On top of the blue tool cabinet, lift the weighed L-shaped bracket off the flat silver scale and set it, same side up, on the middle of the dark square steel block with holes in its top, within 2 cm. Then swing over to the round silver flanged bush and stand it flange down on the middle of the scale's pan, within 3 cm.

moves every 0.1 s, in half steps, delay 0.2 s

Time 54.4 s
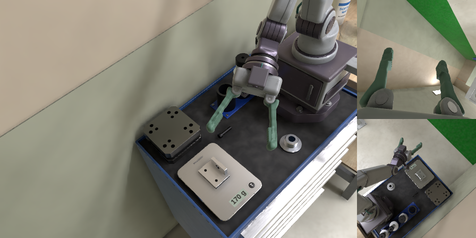C552 R509615325462539416592515465100

hold
R498506504506498504500
R496514508514492508500
R496526514528484516500
R494538522542476526500
R490546528550470532500
R490550530554468536500
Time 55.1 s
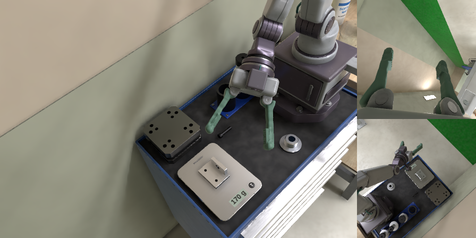C552 R508620327465549420593528477100

R490552530556466538500
R492550528556464540492
R492550528556464540500
R490548530554462540500
R492548530552462540500
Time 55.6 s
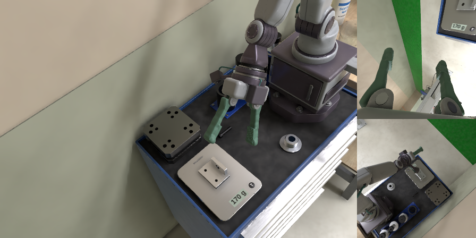C552 R505633335465573442576559529094

R492548528550462538500
R492548528548460536500
R492550530550454538500
R492554530552448540500
R492560532552442540500
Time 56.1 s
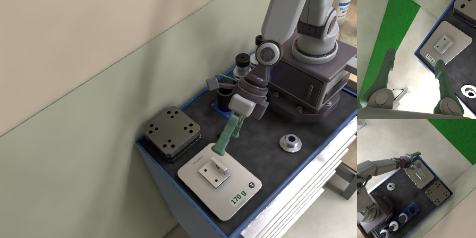C552 R502646343453581465532553579092

R494566534550440536500
R494570532544440528500
R494572532536440522500
R496582532528442514500
R498590528520446506500
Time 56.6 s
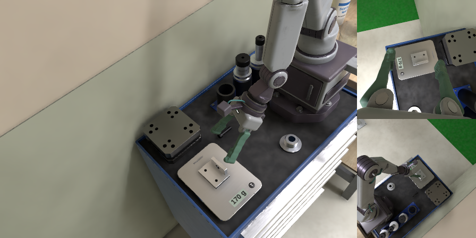C552 R500663351444578472469512594092

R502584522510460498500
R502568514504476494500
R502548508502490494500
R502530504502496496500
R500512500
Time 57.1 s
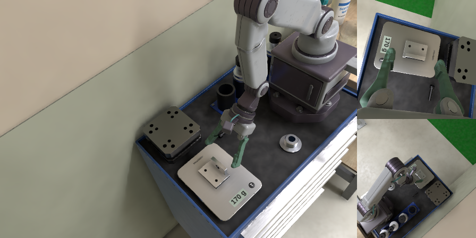C552 R500685357454580462436500577092

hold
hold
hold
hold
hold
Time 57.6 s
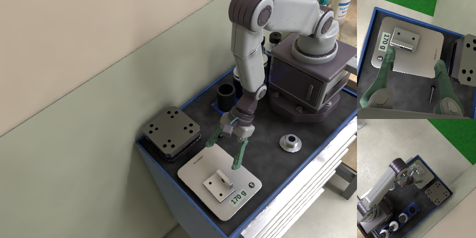C552 R500687357455581462436500576092

hold
R502500486500502500500
R506498468500504500500
R512494444500508500500
R516492426500510502500
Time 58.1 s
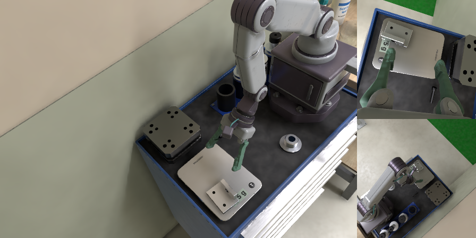C552 R500687355455581463436500577092

R518494428500508502500
R516496440500506500500
R510502460498504500500
R506508478498502500500
hold
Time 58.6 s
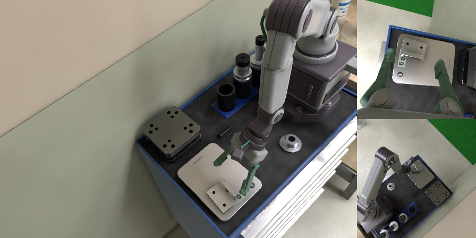C552 R504686338452581466442500582092

R500502498500500500500
hold
hold
R492518498
R484538496
R484544496
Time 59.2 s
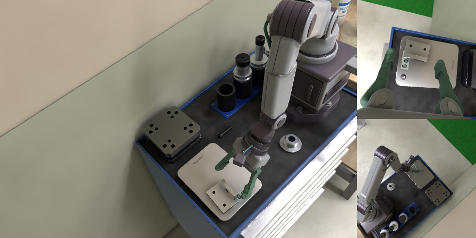C552 R505687336452581466443500582092

R486538496
R490528498
R494518498
R496510500
R498502500
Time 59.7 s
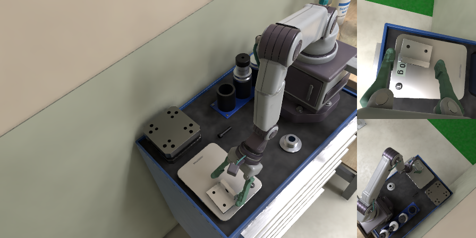C552 R501697335452581466443500582092

hold
R500500500500500500460
R500500500500500500460
R500500500500502500460
R500500500500500500460
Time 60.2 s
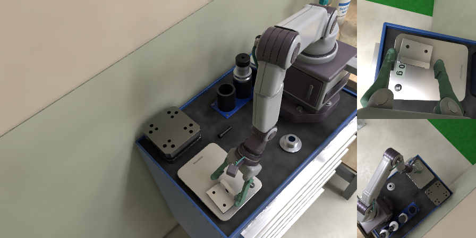C552 R501698335451581466443500582080

R500500500500500500490
R500500500500500500490
R500500500500500500490
hold
hold
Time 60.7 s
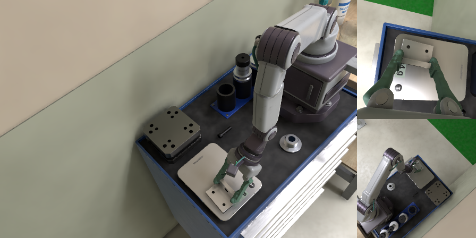C552 R501698335451581466443500582059

hold
hold
R498484502
R494464508500502500500
R478442526500506500500
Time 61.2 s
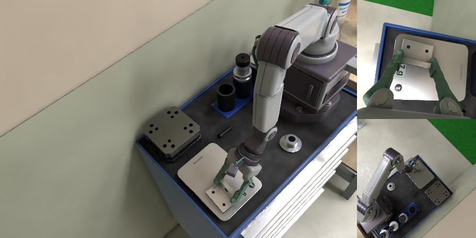C552 R501698335452581466443500582059

R462432548500508500500
R450440568500512500500
R442456580500516502500
R440470586500516502500
R439478590502516500500
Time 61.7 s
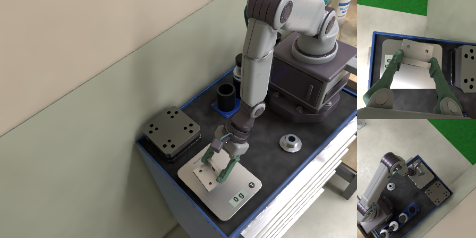C552 R491683347449581470450501586059

R437484592502518500500
R439490592500518502500
R441496594500518502500
R445502592500516500500
R454506580500514500500
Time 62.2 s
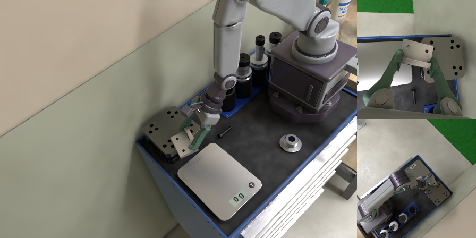C552 R475678373445581478464500593059

R464508566502512502500
R476508546502508502500
R486506526500506500500
R494504512
hold
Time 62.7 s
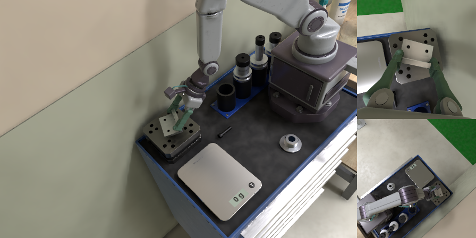C552 R465680390443581484473500596059

hold
hold
R500510498
R498522498
R498522498
R500516500
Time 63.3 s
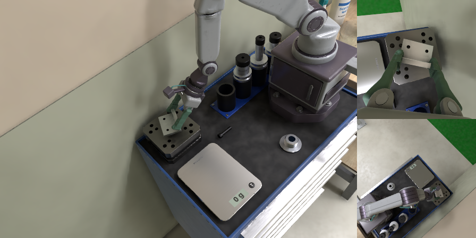C552 R464681391443581485475500597059

R500510500
R500504500
R500502500
R502502500500500500527
R502502500
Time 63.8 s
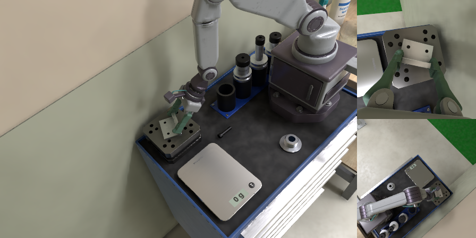C552 R464685391443581485475500597059

hold
hold
hold
hold
R500484500500500502500
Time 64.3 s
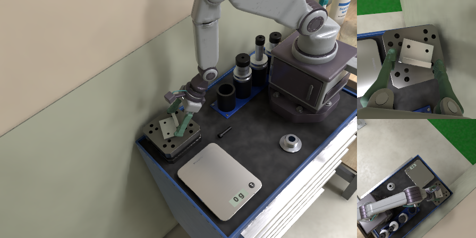C552 R464686391443581485475500597086

R504466498498502504500
R520446492496506504500
R542436484492512502500
R570450476490520496500
R590474471492526488486
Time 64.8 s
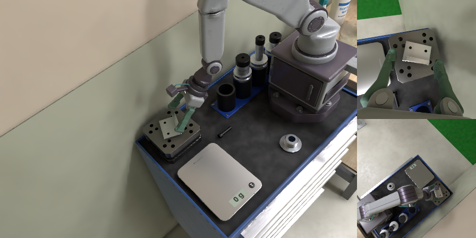C552 R467677390440579485478502598086

R600494471494528484500
R602504473496528482500
R598508477504524480500
R592512481510520476500
R588514485514518478500
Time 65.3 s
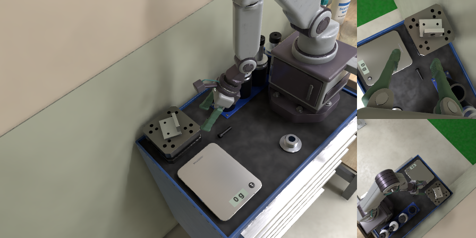C552 R493672383448585494503508600072

R588516487516516482500
R590518487518514486500
R596522489520512492500
R600526491520510500500
R602528495520508506500
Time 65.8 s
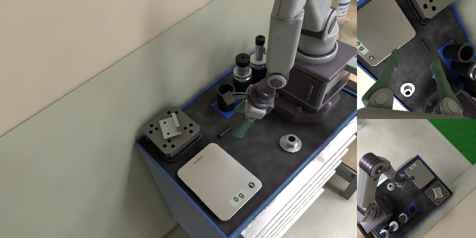C552 R517676378462591515519492598072

R600530497516506512500
R596534497508502516500
R588538499500500518500
R570538500494498516500
R550538500490498510500
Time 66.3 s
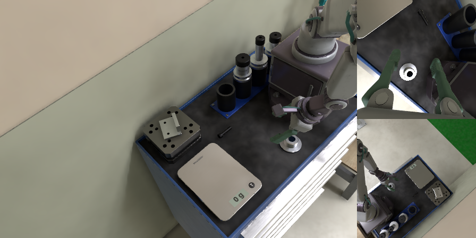C552 R542683377455585528525482595072

R530532498490500504500
R514522498494500500500
hold
R500502500498500500500
R500500500
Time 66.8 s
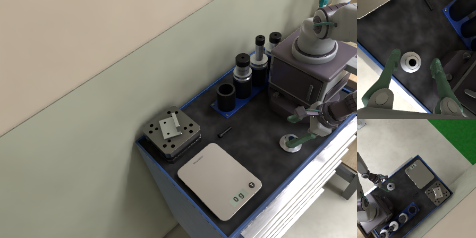C552 R554692376447582522526491596072

hold
R500506500
R498524500496500498500
R498538500490500498500
R500542500490500500500
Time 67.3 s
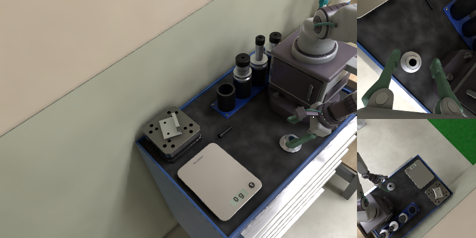C552 R554693376447582521526492596072

R500536498490500498500
R500526498492500498500
R500516500
hold
R500502500
